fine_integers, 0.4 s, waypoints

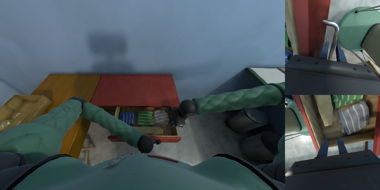R 390 -209 792, 0 16 -99, 100 -1 -1, 29. L 265 -17 670, 12 0 -99, -99 1 -12, 24. Base. Head 0 52. Camera 135 -3 1435, 62 0 -79, 0 -100 0
39005,-20885,79175,-21475,-21227,-1679,2915,26536,-1745,67006,-21446,21703,-1308,2359,0,0,0,-11,9002

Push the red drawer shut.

38989,-20858,79236,-21473,-21228,-1694,2915,26508,-1711,67109,-21450,21706,-1305,0,3,0,-5,11,8990
